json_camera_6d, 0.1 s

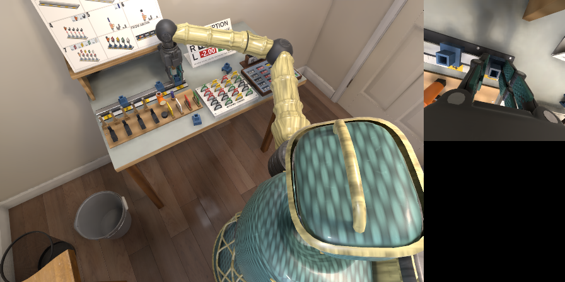R -175 -312 1093, 2 52 85, 87 -43 25, 32. Base. Camera 817, -1 -51 -86
{"arm": {"position": [-0.175, -0.312, 1.093], "rotation": [-0.497, -0.737, 0.459, 0.868, -0.431, 0.247], "gripper": 0.032}, "base": [0.000, 0.000, 0.000]}

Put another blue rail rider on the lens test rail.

{"arm": {"position": [-0.175, -0.312, 1.092], "rotation": [-0.497, -0.737, 0.459, 0.868, -0.431, 0.247], "gripper": 0.032}, "base": [0.000, 0.000, 0.000]}
